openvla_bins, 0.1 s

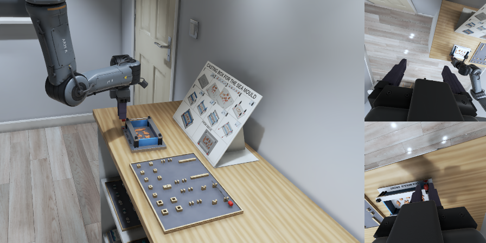R -243 -28 1347, -7 89 45, -33 -44 83, 20. L -216 -613 1456, -8 89 44, 40 43 -81, 94. Base. Camera 665, 8 -89 -44

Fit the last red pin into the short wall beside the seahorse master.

133 129 123 127 141 134 55 128 128 128 128 128 128 255 128 128 128
